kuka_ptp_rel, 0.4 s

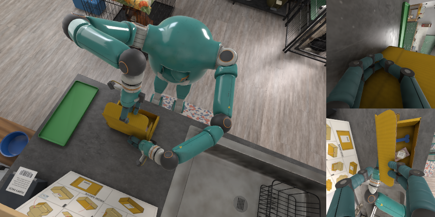R joints 151 61 -87 92 -70 96 71, 515 -114 243, 29 -4 -95, -95 12 -30, 32, tips 0 -25 145, 12 24 147, -12 24 147. L joints 101 32 -53 60 -56 73 -67, 563 -113 43, -27 -80 -53, -18 -50 85, 0, tips 0 5 144, 12 -3 146, -12 -3 146. Torso joints 391. Base. Camera 709 18 829, -40 -3 -92, -25 97 8

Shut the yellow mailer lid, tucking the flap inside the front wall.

R: PTP_REL {A1 -1.28, A2 -3.67, A3 -2.52, A4 -10.64, A5 5.81, A6 2.87, A7 -6.89}
R: GRIP(32.7)
L: PTP_REL {A1 -0.05, A2 -0.03, A3 -0.01, A4 -0.02, A5 -0.01, A6 -0.01, A7 -0.03}
